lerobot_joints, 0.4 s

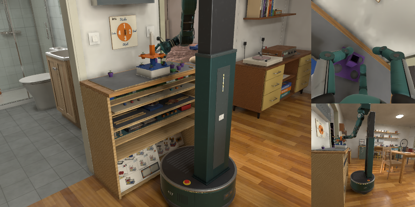R joints 39 21 70 66 -97 19, 575 -147 939, 82 20 -53, 24 -97 1, 56, tips 0 -37 152, 31 18 153, -32 18 153. Torso joints 769. Base. Camera -976 1150 1307, 72 -59 -37, -65 -76 -4
{"j1.pos": 39.1, "j2.pos": 20.5, "j3.pos": 69.7, "j4.pos": 65.6, "j5.pos": -96.8, "j6.pos": 18.8, "grip.pos": 38, "thumb_x.pos": 0.0, "thumb_y.pos": -36.6, "thumb_z.pos": 152.5, "index_x.pos": 31.2, "index_y.pos": 18.0, "index_z.pos": 152.7, "middle_x.pos": -31.6, "middle_y.pos": 18.2, "middle_z.pos": 152.8, "t1.pos": 769.5, "forward.pos": 0.0, "left.pos": 0.0, "turn_left.pos": 0.0}

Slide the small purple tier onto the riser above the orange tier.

{"j1.pos": 39.1, "j2.pos": 20.5, "j3.pos": 69.7, "j4.pos": 65.6, "j5.pos": -96.8, "j6.pos": 18.9, "grip.pos": 33, "thumb_x.pos": 0.0, "thumb_y.pos": -44.4, "thumb_z.pos": 152.5, "index_x.pos": 23.3, "index_y.pos": 14.1, "index_z.pos": 152.7, "middle_x.pos": -23.7, "middle_y.pos": 13.3, "middle_z.pos": 152.9, "t1.pos": 769.5, "forward.pos": 0.0, "left.pos": 0.0, "turn_left.pos": 0.0}
